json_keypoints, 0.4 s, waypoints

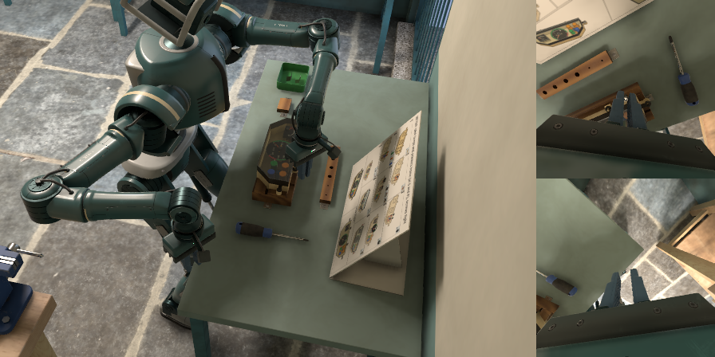R 267 -453 151, 0 0 -100, -47 -89 0, 19. L 412 -57 122, 0 -1 -100, -52 -86 1, 8. Base. Camera 668 -1096 1256, -22 64 -74, 93 35 3
{"right": {"points": [267.8, -453.0, 270.8, 276.3, -436.1, 150.7, 258.3, -470.3, 150.8]}, "left": {"points": [411.9, -55.8, 241.9, 405.0, -68.9, 122.0, 419.5, -45.0, 121.8]}, "base": [0.0, 0.0, 0.000]}

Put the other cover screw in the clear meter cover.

{"right": {"points": [268.0, -452.0, 270.9, 276.7, -436.1, 150.7, 258.2, -470.1, 151.1]}, "left": {"points": [366.6, -84.6, 240.1, 355.8, -92.8, 120.2, 377.5, -79.0, 120.1]}, "base": [0.3, 0.2, 0.000]}
